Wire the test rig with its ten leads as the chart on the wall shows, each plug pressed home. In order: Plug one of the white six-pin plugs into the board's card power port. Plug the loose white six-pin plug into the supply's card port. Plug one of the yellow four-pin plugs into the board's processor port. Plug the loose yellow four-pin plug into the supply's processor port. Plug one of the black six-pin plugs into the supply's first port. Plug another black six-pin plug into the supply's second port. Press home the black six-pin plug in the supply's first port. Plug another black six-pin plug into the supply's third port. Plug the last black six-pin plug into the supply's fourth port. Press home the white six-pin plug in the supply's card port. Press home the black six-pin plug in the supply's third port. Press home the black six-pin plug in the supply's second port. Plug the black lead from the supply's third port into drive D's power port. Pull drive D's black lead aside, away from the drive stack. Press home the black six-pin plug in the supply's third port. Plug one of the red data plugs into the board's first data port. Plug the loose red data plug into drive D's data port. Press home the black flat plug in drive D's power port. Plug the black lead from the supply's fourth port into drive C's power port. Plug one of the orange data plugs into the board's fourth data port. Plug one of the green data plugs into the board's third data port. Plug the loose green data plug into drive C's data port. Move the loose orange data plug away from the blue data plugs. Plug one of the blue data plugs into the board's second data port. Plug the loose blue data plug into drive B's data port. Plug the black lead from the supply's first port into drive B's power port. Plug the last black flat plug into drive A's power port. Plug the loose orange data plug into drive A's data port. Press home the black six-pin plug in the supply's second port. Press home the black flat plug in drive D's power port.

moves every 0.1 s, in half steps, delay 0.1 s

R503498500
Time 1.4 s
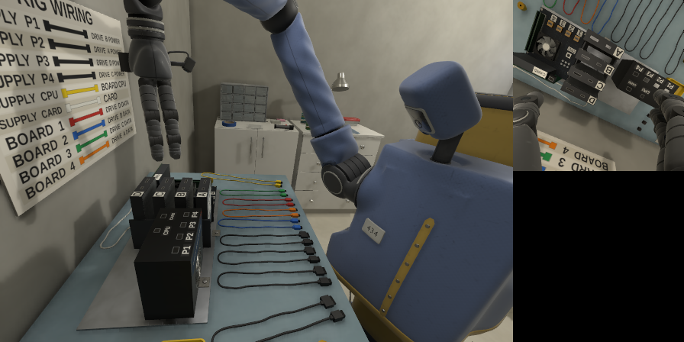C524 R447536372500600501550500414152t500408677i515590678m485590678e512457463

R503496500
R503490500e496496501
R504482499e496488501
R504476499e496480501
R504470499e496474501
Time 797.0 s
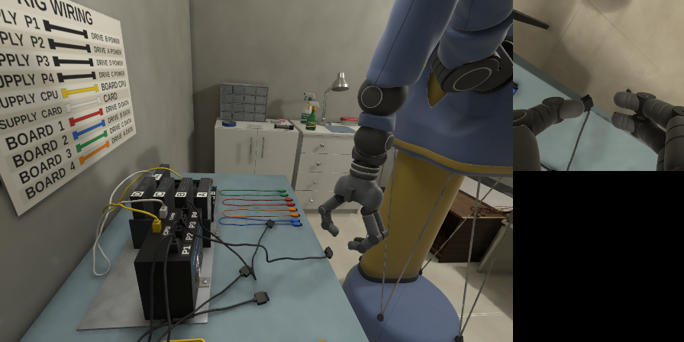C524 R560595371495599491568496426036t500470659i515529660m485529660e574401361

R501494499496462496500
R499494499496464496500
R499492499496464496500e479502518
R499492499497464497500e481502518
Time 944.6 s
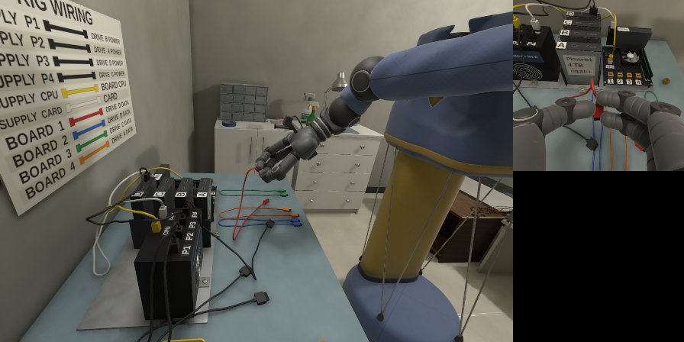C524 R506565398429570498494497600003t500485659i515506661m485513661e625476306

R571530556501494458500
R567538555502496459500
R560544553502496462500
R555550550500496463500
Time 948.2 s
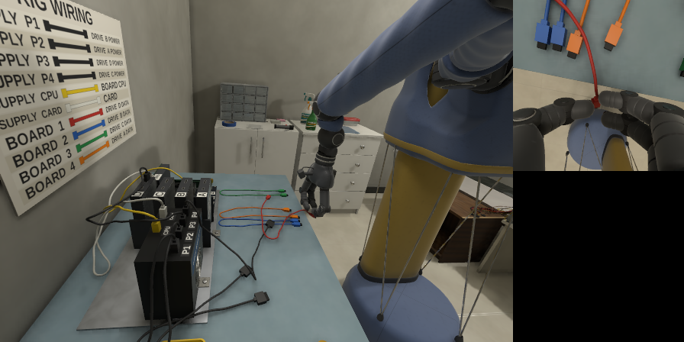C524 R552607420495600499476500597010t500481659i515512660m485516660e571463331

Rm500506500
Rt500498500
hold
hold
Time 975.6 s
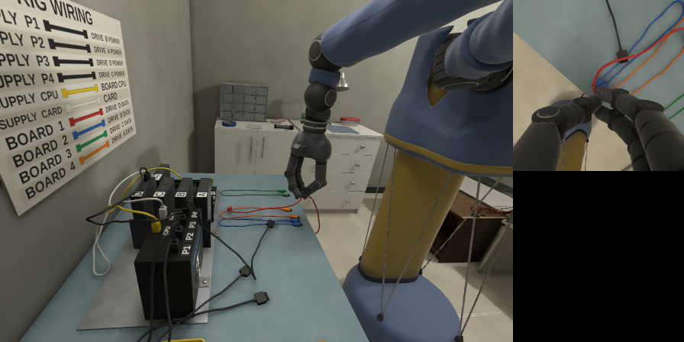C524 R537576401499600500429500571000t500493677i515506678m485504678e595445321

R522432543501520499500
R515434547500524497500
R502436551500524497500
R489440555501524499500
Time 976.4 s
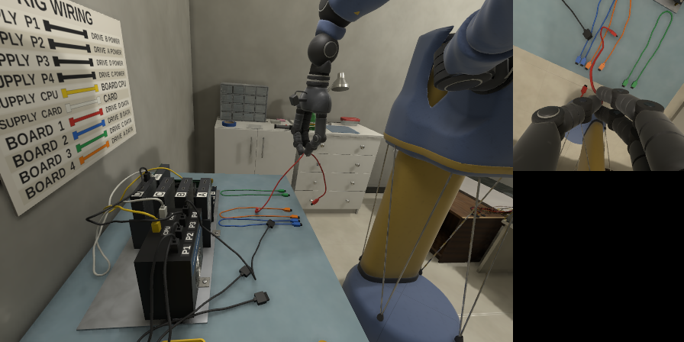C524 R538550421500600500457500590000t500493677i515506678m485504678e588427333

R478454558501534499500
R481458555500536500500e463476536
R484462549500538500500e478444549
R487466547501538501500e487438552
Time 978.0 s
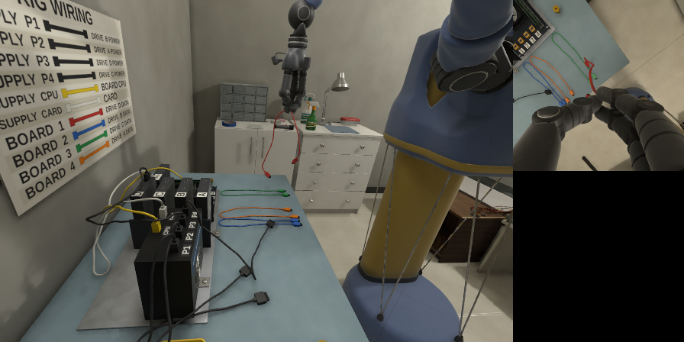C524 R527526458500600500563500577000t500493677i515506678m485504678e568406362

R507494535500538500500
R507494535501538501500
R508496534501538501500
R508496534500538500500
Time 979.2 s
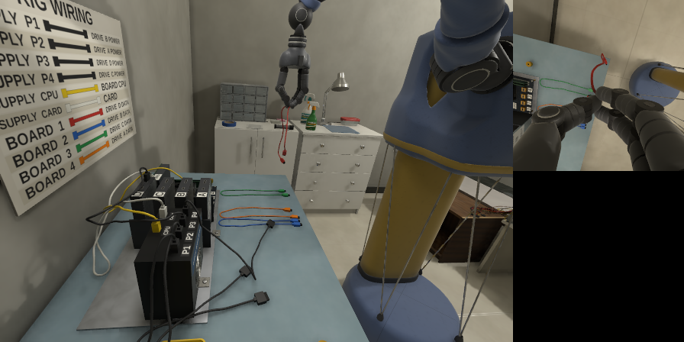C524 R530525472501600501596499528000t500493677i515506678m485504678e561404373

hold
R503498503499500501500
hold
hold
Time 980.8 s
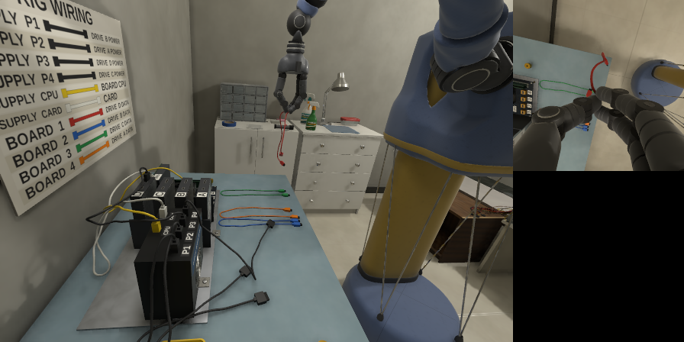C524 R528532471500600500597500524000t500493677i515506678m485504678e558407374

R465562492
R458554497500502503500
R451552498500502503500
R448552498
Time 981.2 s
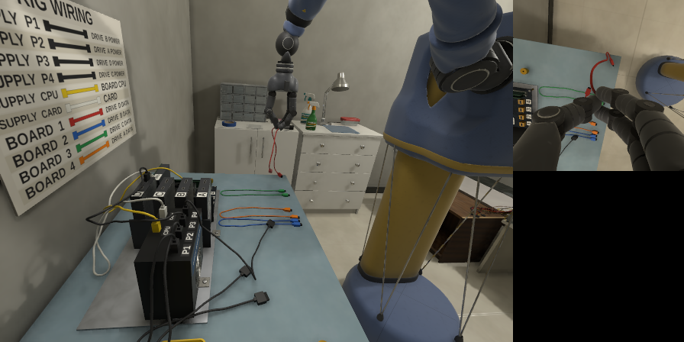C524 R520546469501600500598499519000t500493677i515506678m485504678e552412376

R446552497
R448552498
R448552498
R451554498
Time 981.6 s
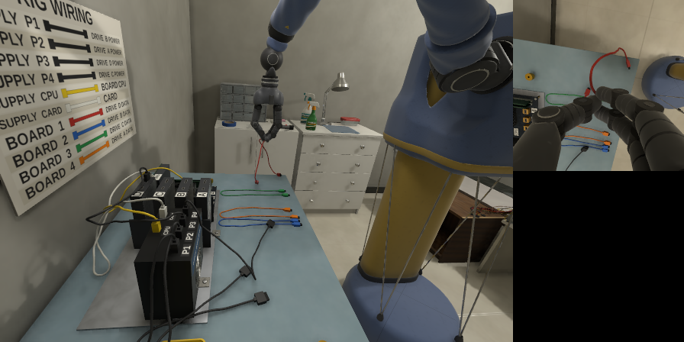C524 R508558468501600500598499519000t500493677i515506678m485504678e545419380

R451554498
R452554499
R453556498
R453558498
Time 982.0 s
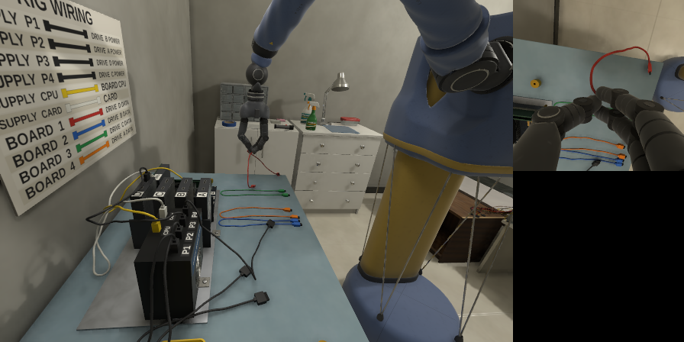C524 R497571468501600500598499519000t500493677i515506678m485504678e538426385

R453558498
R453556498
R459552498
R465548498
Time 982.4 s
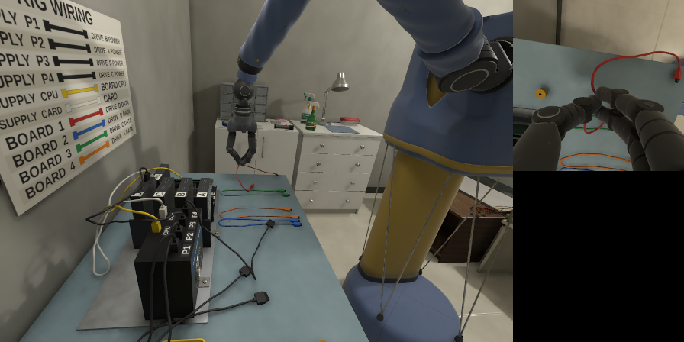C524 R486584467501600500598499519000t500493677i515506678m485504678e532433391

R470542498e477526531
R475540500e478526529
R477536500
R480532500
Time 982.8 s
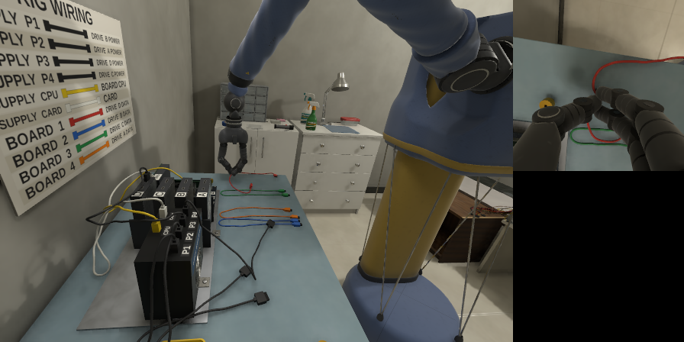C524 R479594466501600500598499519000t500493677i515506678m485504678e528439396

R489518500
hold
hold
hold
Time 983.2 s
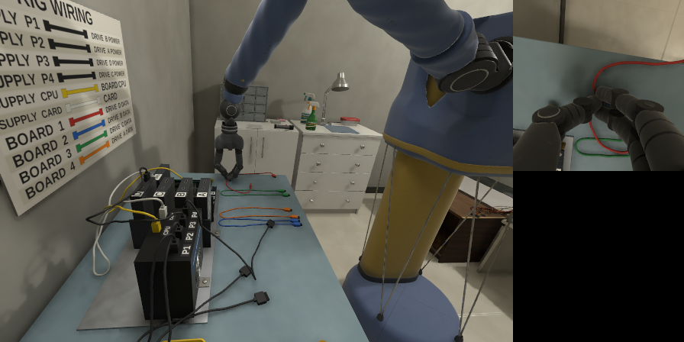C524 R476599466501600500598499519000t500493677i515506678m485504678e526442398

R511504494
R517510489
R513506493
hold
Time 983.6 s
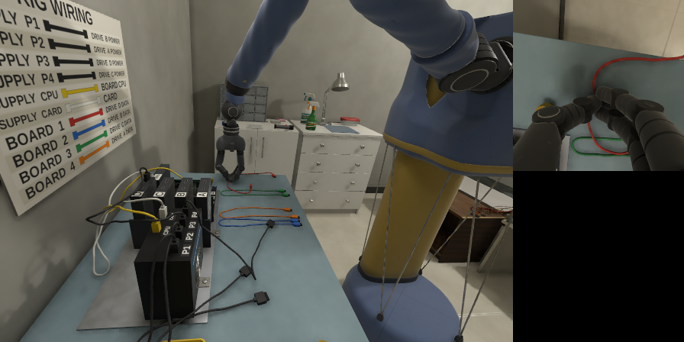C524 R477601465500600500598500519000t500493677i515506678m485504678e526441397

hold
hold
hold
R503498500
hold
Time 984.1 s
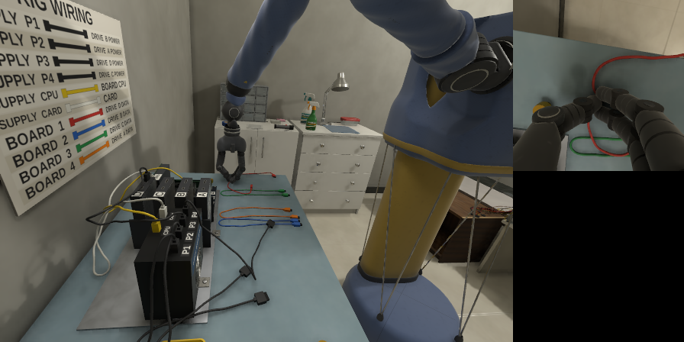C524 R478601464500600500598500519000t500493677i515506678m485504678e526441397

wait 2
Rt500511494i500492496m500493497
Rt500498497i500503498m500505499
Rt500484499i500516500m500518500
Rt500479500i500521501m500522501
Ri500520501m500521501
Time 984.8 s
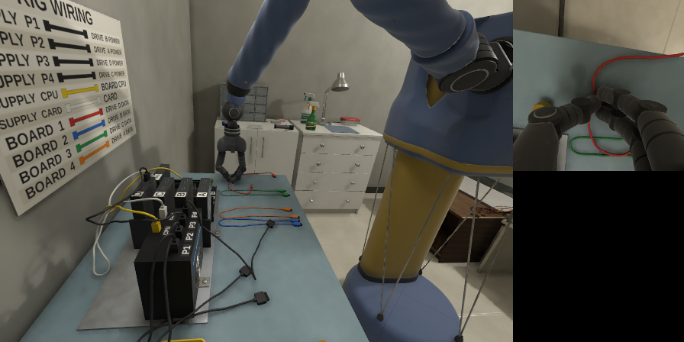C524 R478601464500600500598500519000t500489675i515510677m485509677e526441397

Ri500514501m500515501
Ri500509500m500510500
hold
Rm500502500
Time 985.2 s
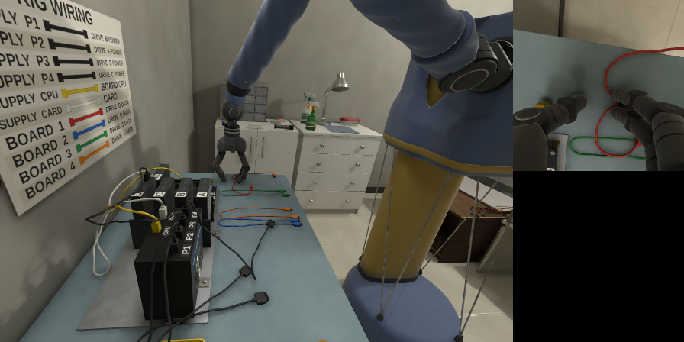C524 R478601464500600500598500519036t500472676i515531678m485531678e526441397

Ri500500499m500499500
Ri500498500m500498501
Ri500497500m500497500
R501494501i500496500m500496500
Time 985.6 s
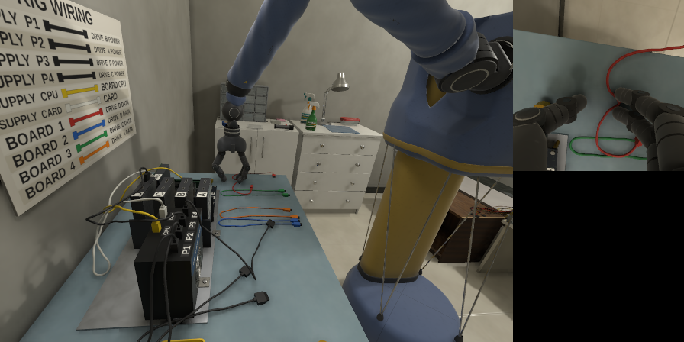C524 R478601464500600500598500519038t500472676i515532678m485532678e526441397

R501488501i500496500m500496500
R503482500i500496500m500497500
R506478500m500498500
R511470503m500498500
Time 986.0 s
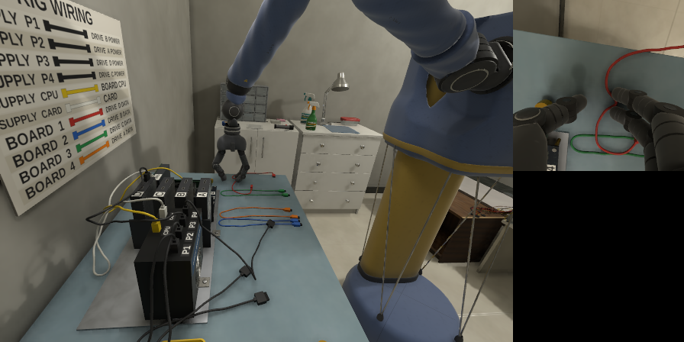C524 R478599464500600500598500519033t500472676i515528678m485527678e527440396

R520460506
R525454506
R528452503i500499501
R521462505m500501501
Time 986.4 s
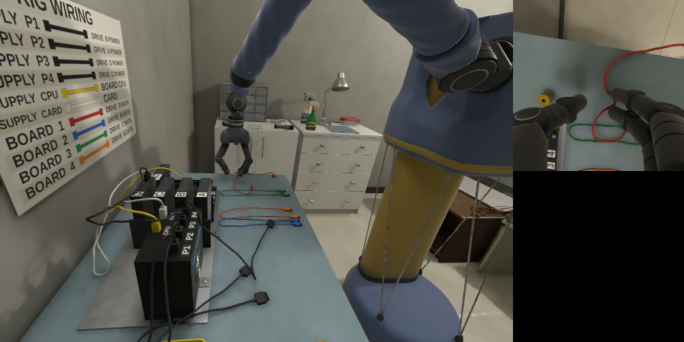C524 R482592464500600500598500519032t500472676i515526678m485525678e530436393

R511482503i500500501m500501500
Ri500501499
Ri500501499
hold
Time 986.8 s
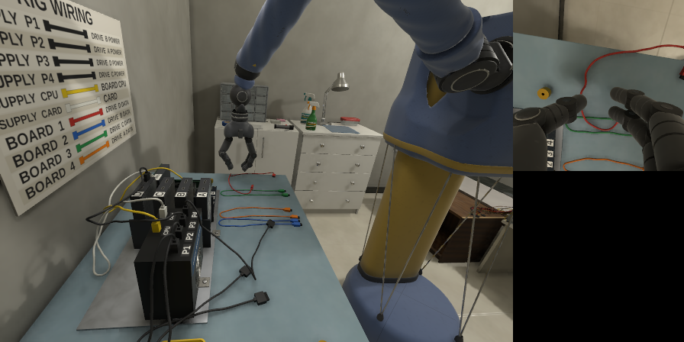C524 R484587464500600500598500519032t500472676i515526679m485526678e532434391

hold
hold
hold
Rt500496502i500504502m500504502
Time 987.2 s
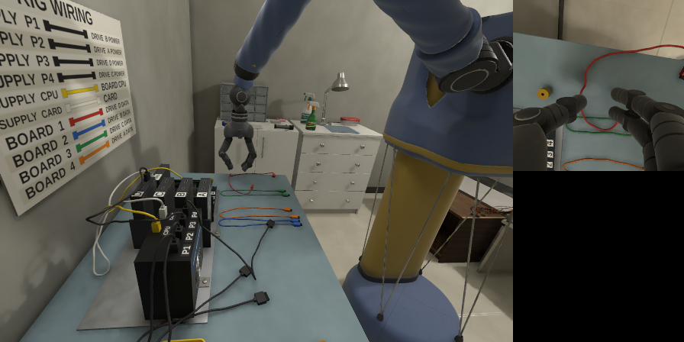C524 R484587464500600500598500519032t500472676i515527678m485526678e532434391

Rt500481506i500520505m500521505
Rt500460506i500539505m500543505
Rt500447499i500553499m500549500
Rt500457495m500542495
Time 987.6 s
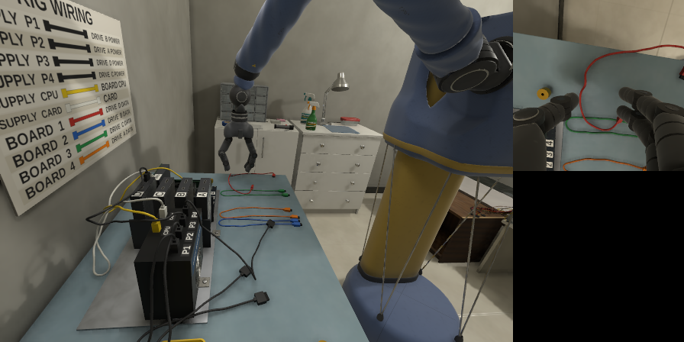C524 R484587464500600500598500519073t500451682i515547683m485548684e532434391

Rt500476494i500526494m500525494
Rt500490496
Ri500505498
Rt500500499i500500499m500500499
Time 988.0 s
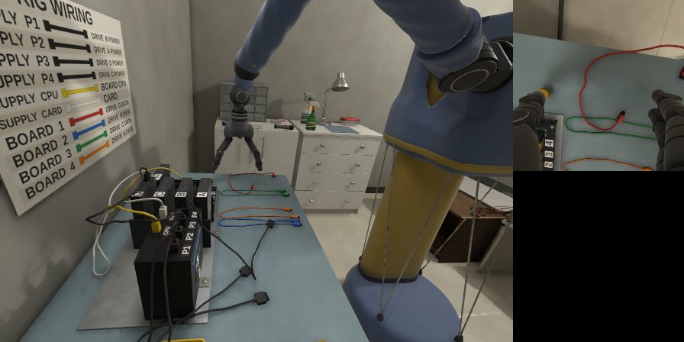C524 R484587464500600500598500519152t500409677i515589679m485589679e532434391

R525502517500502500500t500509500i500491500m500491500
R563512539503506500500t500513500i500488500m500488500
R588518553503510500500t500512500i500488500m500489500
R595518555503510500500t500509500i500489500m500489500
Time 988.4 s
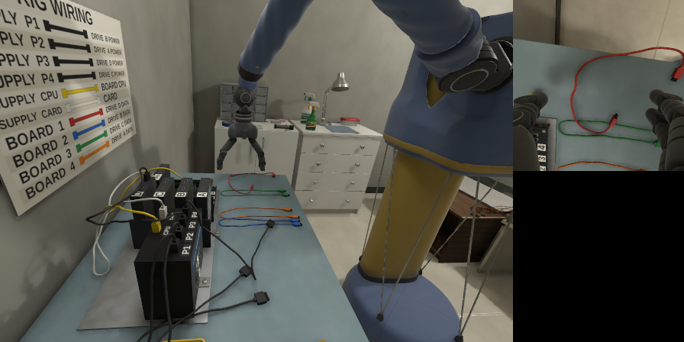C524 R490589468500600501599500517142t500417677i515581678m485581679e531435391

R595518555503510500500t500506500i500489500m500489500
R594520556503512500500t500505500i500489500m500489500e480522525
R594520556503512500500t500506500i500489500m500489500e478522529
R593520555504510499500t500507500i500489500m500489500
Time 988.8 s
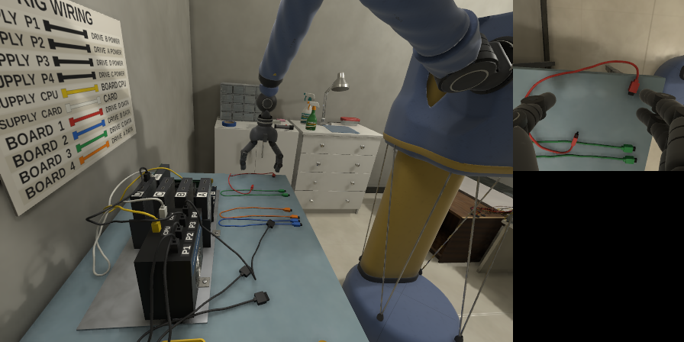C524 R510593480499600503600500509118t500427677i515567678m485568678e528439394

R569514542504506499500t500508500i500488500m500489500
R531504520t500508500i500488500m500489500
Rt500509500i500488498m500488499
Rt500509500i500488492m500488494
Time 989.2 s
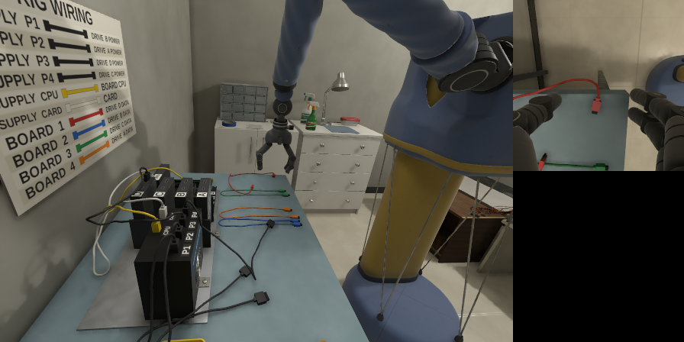C524 R524597488500600505600500504095t500436677i515553678m485554678e525443398

Rt500509500i500488486m500488488
Rt500509500i500488485m500488484
Rt500510496i500489490m500489488
Rt500511490i500490496m500490494
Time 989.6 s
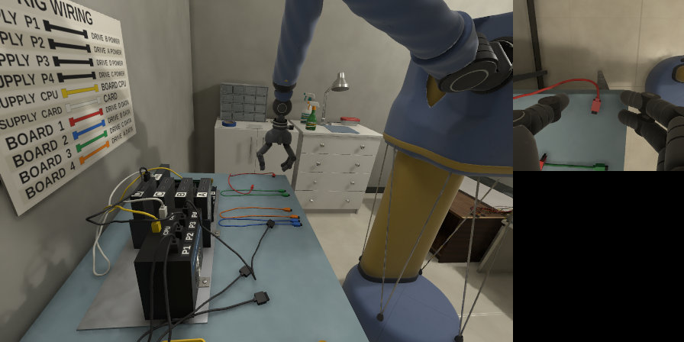C524 R524596488500600506600500504067t500447677i515536665m485537666e525443398

Rt500512485i500492498m500491498
Rt500512486i500494499m500494499
Rt500510492m500496500
Rt500507496
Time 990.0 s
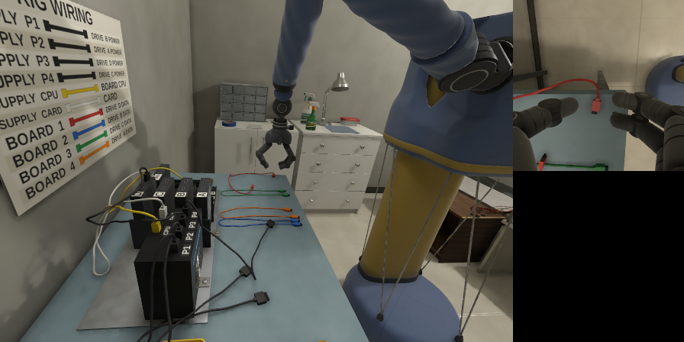C524 R524596488500600506600500504040t500463662i515525660m485526660e525443398

Rt500506499m500499500
Rt500505500
Rt500501501m500499500
R503512500499508501500t500502500
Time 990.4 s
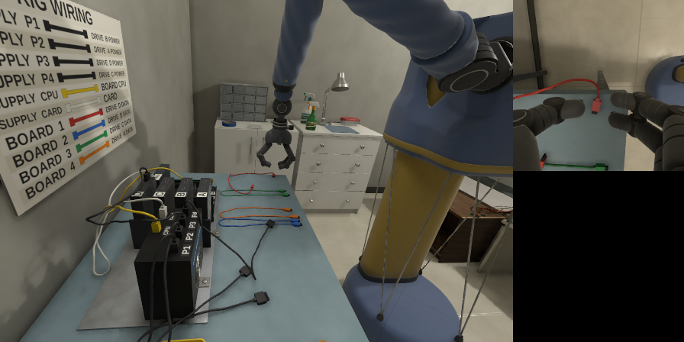C524 R524596488500600506600500504030t500472658i515524660m485524660e525443398

R504536496499518501500t500504498i500497499m500497499
R504544496500516500500t500502499i500499500m500499499
R503532497500510500500t500504498i500497499m500496498
R503518500500504500500t500500501i500501501m500501501
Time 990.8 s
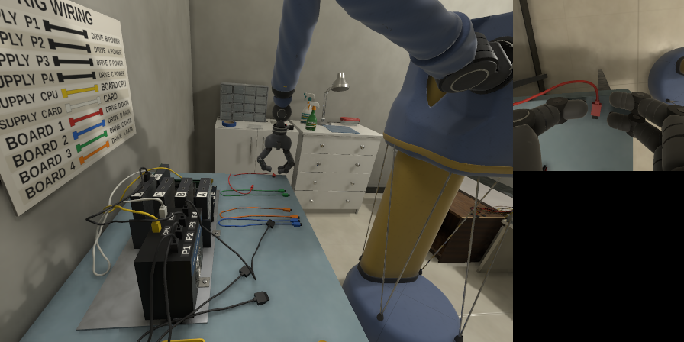C524 R524603487500600505600500495025t500475658i515522659m485522660e523445401

R503512500t500500501i500501501
R501506501m500502501
hold
hold
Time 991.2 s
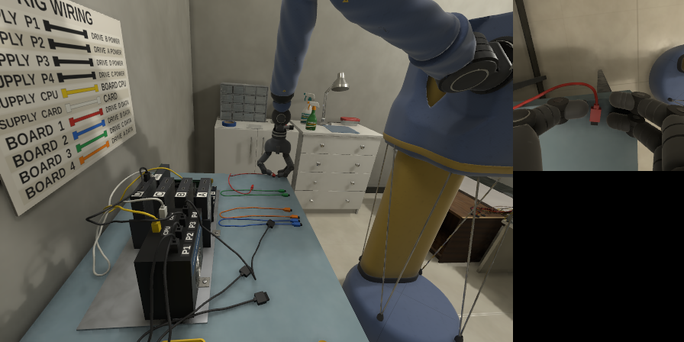C524 R525606487501600505600500493024t500476658i515523660m485522659e523447402

Rt500505500i500495500m500496501
hold
Ri500495500
Rt500503501i500495500m500496501
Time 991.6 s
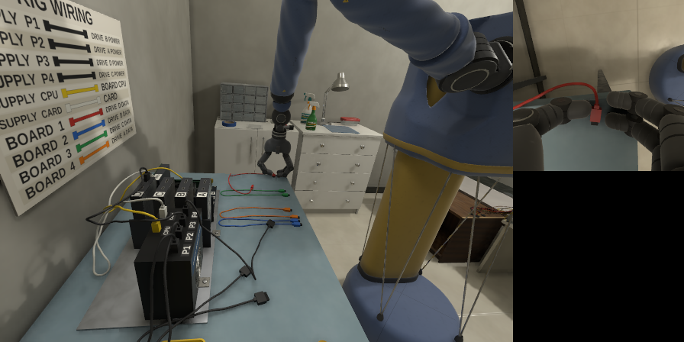C524 R525606487501600505600500493017t500480658i515519660m485519659e523447402

Ri500495500m500496501
Rt500503500i500495500m500496501
Rt500504500i500495500m500496501
Rt500499500i500495500m500500501
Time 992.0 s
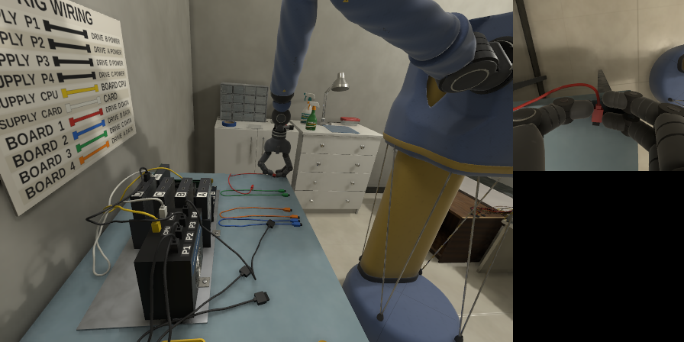C524 R524606487501600505600500493009t500483659i515513660m485515660e523447402

Ri500495500
Rt500500499i500500499m500499500
Rt500503499i500500499m500498500
Rt500505498i500499498m500497499
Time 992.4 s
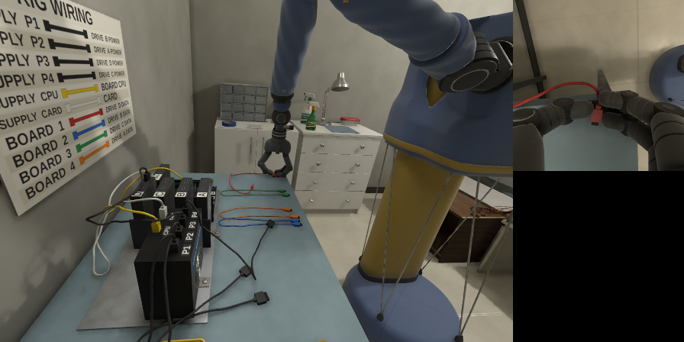C524 R525606487501600505600500493007t500482658i515510660m485515659e523447402

Rt500505498i500497499m500496499
hold
hold
R504492501500502500500
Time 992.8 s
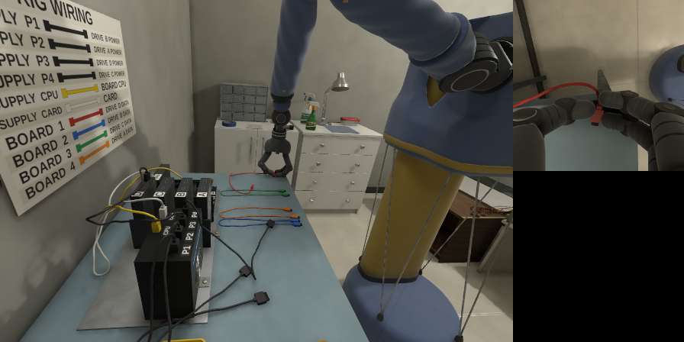C524 R525606487501600505600500493005t500484658i515509659m485514659e522447402

R508486503500506500500t500504498
R523488506500516500500m500496499
R538492510499526501500t500502499m500498499
R547496513499530501500t500503500m500497499
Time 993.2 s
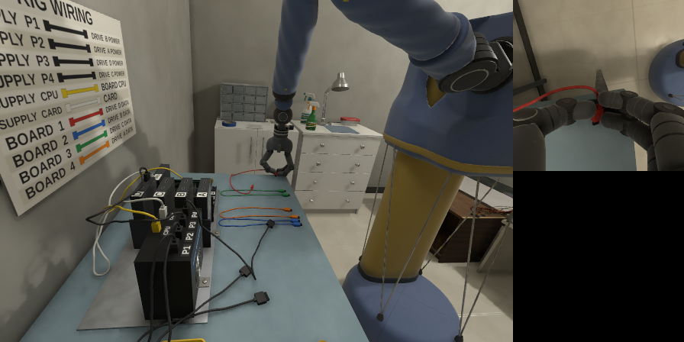C524 R528604488501600505599500485003t500486657i515509659m485514660e523446402

R545498515497532500500i500497499m500496499
R542500512497530500500t500504499
R535502510499524499500m500495498
R523500506499514499500t500504498i500496498
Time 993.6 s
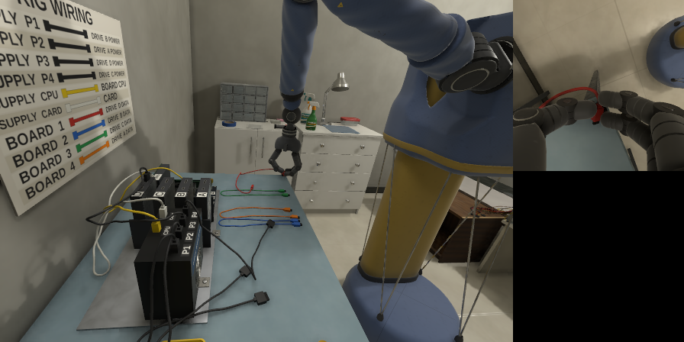C524 R537605490501600503593500463002t500486658i515508660m485514661e521448405

hold
hold
hold
R501500501t500503499i500497499
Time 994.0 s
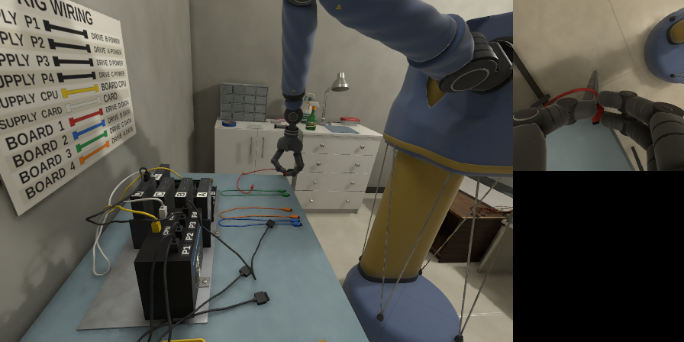C524 R538605490502600503591499459002t500486658i515508660m485514661e521449407

R503502503i500498499m500496498
R501504504t500502500
R501506504i500499499m500497499
R501508504t500501500
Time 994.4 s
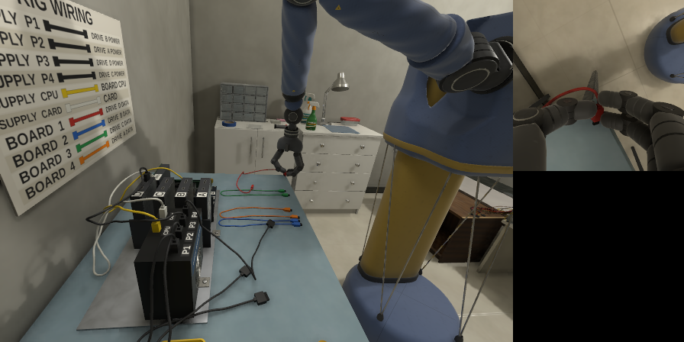C524 R538605491502600503591499459002t500486658i515508660m485514660e520450407

hold
hold
R501504504m500497500
R501500504
